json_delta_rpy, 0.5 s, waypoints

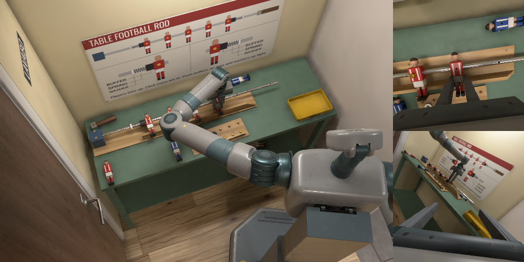R 345 -101 113, 60 79 -12, 73 -48 48, 128. L 563 422 73, -1 -1 -100, 42 -91 0, 27. Base. Camera -482 414 1791, 46 5 -89, 10 -100 -1

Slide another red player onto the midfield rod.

{"left": {"position": {"x": -0.2, "y": -0.7, "z": 3.2}, "grip": 0.33}}
